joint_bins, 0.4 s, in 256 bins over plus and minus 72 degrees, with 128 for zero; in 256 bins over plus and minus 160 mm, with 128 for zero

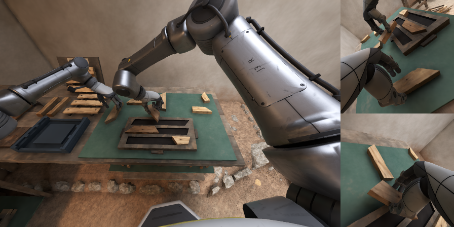R joints 115 18 -115 79 -80 83 -42, 602 7 88, 0 0 -100, 45 -89 1, 34, tips 14 25 134, 26 75 135, 7 75 135, -11 47 60. L joints 69 53 -58 75 118 -81 -71, 688 246 65, 0 0 -100, 24 97 0, 50, tips 13 -18 134, 26 -84 135, 7 -84 136, -11 -44 71. Torso joints 643. Base. Head -9 45. Camera 137 -10 523, 69 -11 -71, -16 -99 0

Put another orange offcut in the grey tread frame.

133 130 133 147 106 107 103 46 128 128 128 128 128 128 128 128 128 128 128 128 128 128 128 127 128 128 128 124 128 128 128 128 128 128 128 128 128 128 128 128 128 128 128 128 128 128
